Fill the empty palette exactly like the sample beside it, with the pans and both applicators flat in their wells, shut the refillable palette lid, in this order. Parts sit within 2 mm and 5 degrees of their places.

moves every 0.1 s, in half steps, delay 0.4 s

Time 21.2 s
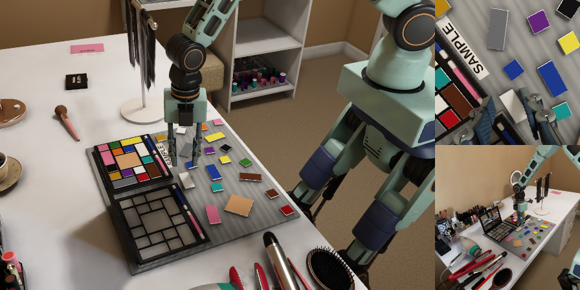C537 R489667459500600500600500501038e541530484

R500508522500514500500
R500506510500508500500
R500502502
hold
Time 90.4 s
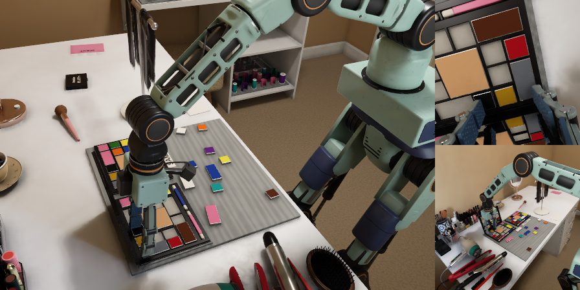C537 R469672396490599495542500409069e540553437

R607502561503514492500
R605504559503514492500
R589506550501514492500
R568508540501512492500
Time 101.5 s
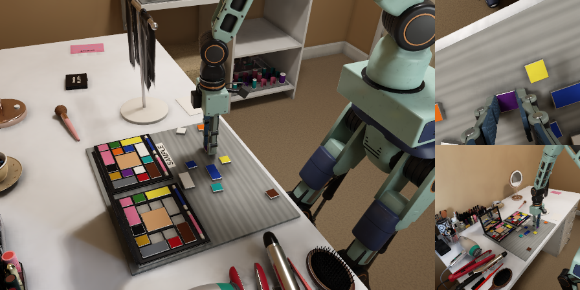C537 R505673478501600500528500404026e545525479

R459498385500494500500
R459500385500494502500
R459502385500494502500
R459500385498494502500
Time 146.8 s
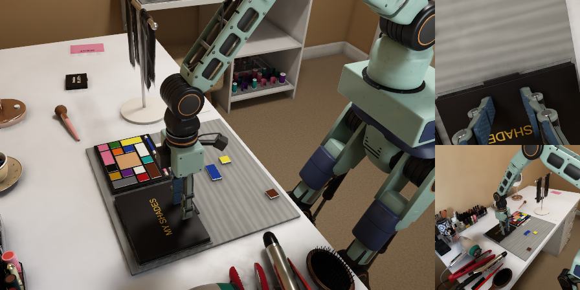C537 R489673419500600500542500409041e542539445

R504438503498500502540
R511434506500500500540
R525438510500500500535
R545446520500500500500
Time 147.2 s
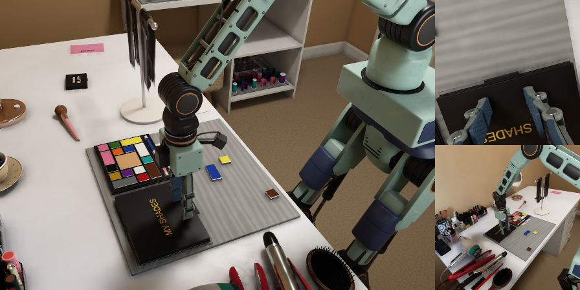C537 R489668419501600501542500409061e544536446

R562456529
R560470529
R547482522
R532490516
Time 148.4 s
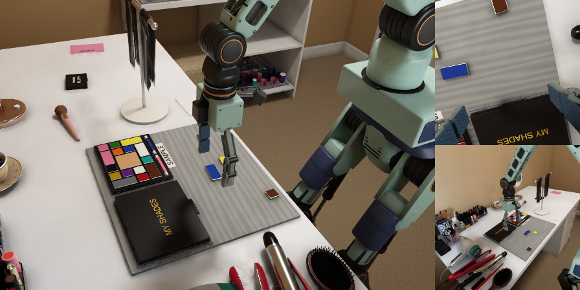C537 R507650427500600500542500409110e560515454

hold
hold
hold
hold
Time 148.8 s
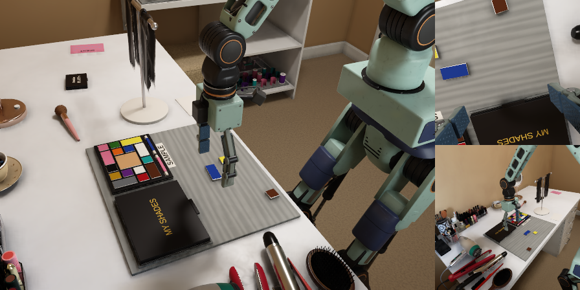C537 R507650427501600500542500409110e560516454

hold
hold
hold
hold
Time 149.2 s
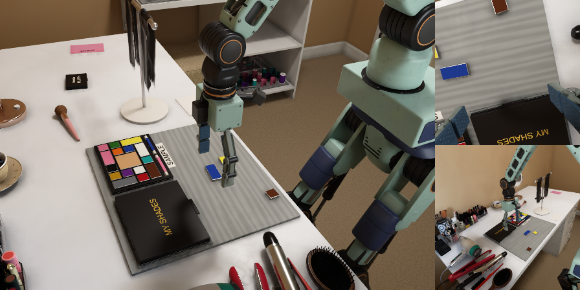C537 R507650427501600500542500409110e560516453

done
